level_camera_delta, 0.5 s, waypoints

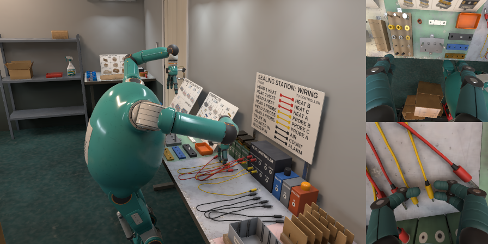R 229 730 1362, 0 100 -6, -7 6 100, 24, tips 0 -21 129, 12 20 131, -12 20 131. L -59 397 1691, 0 100 0, 31 0 -95, 126, tips 0 75 145, 12 -74 147, -12 -74 147. Base. Camera 733, 0 34 94, 100 -1 0

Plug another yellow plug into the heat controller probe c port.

R498502502490500499501t500500500i500500500m500501500 L500500501 B499500500
